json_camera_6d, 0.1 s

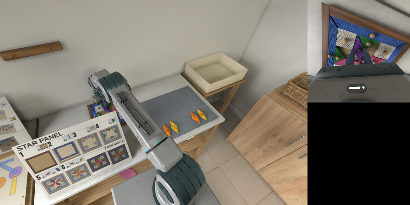R -341 24 992, 0 66 75, 64 -58 51, 24. Base. Camera 798, 0 -66 -75
{"arm": {"position": [-0.341, 0.024, 0.992], "rotation": [-0.770, -0.480, 0.420, 0.638, -0.577, 0.510], "gripper": 0.024}, "base": [0.000, 0.000, 0.000]}

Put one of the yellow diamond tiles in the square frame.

{"arm": {"position": [-0.316, 0.018, 0.972], "rotation": [-0.756, -0.492, 0.432, 0.655, -0.566, 0.501], "gripper": 0.024}, "base": [0.000, 0.000, 0.000]}
